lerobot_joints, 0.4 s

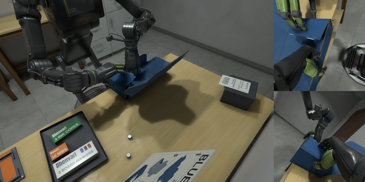R joints 30 20 -14 81 92 -89 -72, 468 -89 864, -1 52 -85, -5 85 52, 59, tips 15 11 124, 21 84 125, 4 86 125, -12 83 121, -28 86 109. L joints 47 22 -61 101 49 -93 25, 402 44 804, -36 23 -90, -70 58 43, 34, tips 15 -19 124, 20 -68 124, 4 -68 124, -13 -67 122, -28 -69 109. Torso joints 401. Base. Camera 965 -391 1327, -55 47 -70, 68 73 -5
{"right_j1.pos": 30.1, "right_j2.pos": 19.6, "right_j3.pos": -14.0, "right_j4.pos": 81.5, "right_j5.pos": 91.8, "right_j6.pos": -88.8, "right_j7.pos": -72.1, "right_grip.pos": 62, "right_thumb_x.pos": 15.0, "right_thumb_y.pos": 10.6, "right_thumb_z.pos": 124.3, "right_index_x.pos": 20.9, "right_index_y.pos": 84.0, "right_index_z.pos": 125.3, "right_middle_x.pos": 3.8, "right_middle_y.pos": 86.0, "right_middle_z.pos": 124.9, "right_ring_x.pos": -12.4, "right_ring_y.pos": 83.2, "right_ring_z.pos": 121.5, "right_little_x.pos": -27.5, "right_little_y.pos": 85.5, "right_little_z.pos": 109.1, "left_j1.pos": 47.1, "left_j2.pos": 21.9, "left_j3.pos": -60.9, "left_j4.pos": 101.1, "left_j5.pos": 49.3, "left_j6.pos": -92.9, "left_j7.pos": 25.2, "left_grip.pos": 35, "left_thumb_x.pos": 15.5, "left_thumb_y.pos": -19.1, "left_thumb_z.pos": 124.0, "left_index_x.pos": 20.4, "left_index_y.pos": -67.8, "left_index_z.pos": 124.1, "left_middle_x.pos": 4.1, "left_middle_y.pos": -68.1, "left_middle_z.pos": 123.8, "left_ring_x.pos": -12.5, "left_ring_y.pos": -67.3, "left_ring_z.pos": 121.6, "left_little_x.pos": -27.7, "left_little_y.pos": -68.6, "left_little_z.pos": 108.9, "t1.pos": 401.3, "forward.pos": 0.0, "left.pos": 0.0, "turn_left.pos": 0.0}

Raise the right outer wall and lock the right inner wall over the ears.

{"right_j1.pos": 30.0, "right_j2.pos": 19.7, "right_j3.pos": -14.4, "right_j4.pos": 81.5, "right_j5.pos": 91.2, "right_j6.pos": -88.7, "right_j7.pos": -71.9, "right_grip.pos": 59, "right_thumb_x.pos": 15.1, "right_thumb_y.pos": 10.6, "right_thumb_z.pos": 124.3, "right_index_x.pos": 21.0, "right_index_y.pos": 82.8, "right_index_z.pos": 125.3, "right_middle_x.pos": 3.9, "right_middle_y.pos": 83.5, "right_middle_z.pos": 125.9, "right_ring_x.pos": -12.4, "right_ring_y.pos": 83.4, "right_ring_z.pos": 121.5, "right_little_x.pos": -27.5, "right_little_y.pos": 85.4, "right_little_z.pos": 108.8, "left_j1.pos": 45.3, "left_j2.pos": 22.3, "left_j3.pos": -59.3, "left_j4.pos": 106.8, "left_j5.pos": 44.5, "left_j6.pos": -95.5, "left_j7.pos": 37.4, "left_grip.pos": 42, "left_thumb_x.pos": 14.9, "left_thumb_y.pos": -13.2, "left_thumb_z.pos": 123.9, "left_index_x.pos": 20.9, "left_index_y.pos": -79.9, "left_index_z.pos": 125.3, "left_middle_x.pos": 4.2, "left_middle_y.pos": -78.9, "left_middle_z.pos": 125.2, "left_ring_x.pos": -12.5, "left_ring_y.pos": -74.3, "left_ring_z.pos": 122.1, "left_little_x.pos": -27.7, "left_little_y.pos": -73.6, "left_little_z.pos": 109.9, "t1.pos": 401.0, "forward.pos": 0.0, "left.pos": 0.0, "turn_left.pos": 0.0}
